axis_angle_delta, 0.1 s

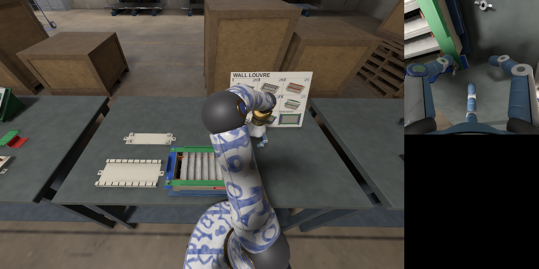R 490 -86 940, 0 0 -100, 71 -71 -1, 73, tips 0 -46 147, 38 22 147, -38 22 146. Base. Head 0 49. Camera 18 152 1543, 66 0 -75, 0 -100 0

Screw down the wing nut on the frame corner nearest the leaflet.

position: 1.4 -1.0 -0.1; rotation: 0.29 -0.61 -0.74 0.3; gripper: 7.3; thumb: 0.0 0.1 0.0; index: 0.0 0.0 0.0; middle: 0.0 0.0 0.0
base: 0.0 0.0 0.0
